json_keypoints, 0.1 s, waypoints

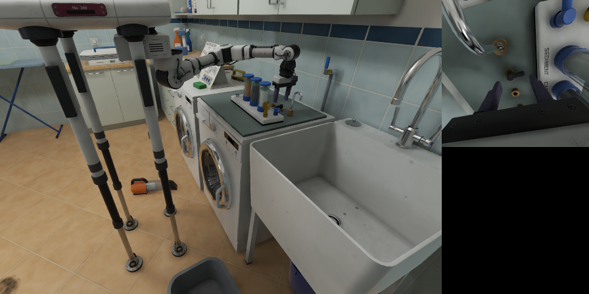R 761 -158 931, -1 9 -100, -100 -4 0, 58. Base. Camera 78 -1023 1307, 31 78 -53, 93 -38 -1
{"arm": {"points": [761.9, -169.2, 1050.4, 800.1, -156.6, 930.8, 722.3, -159.3, 931.0]}, "base": [0.0, 0.0, 0.000]}

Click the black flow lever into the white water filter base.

{"arm": {"points": [762.1, -168.8, 1049.1, 799.9, -155.9, 929.4, 722.1, -159.2, 929.8]}, "base": [0.3, -0.1, 0.000]}
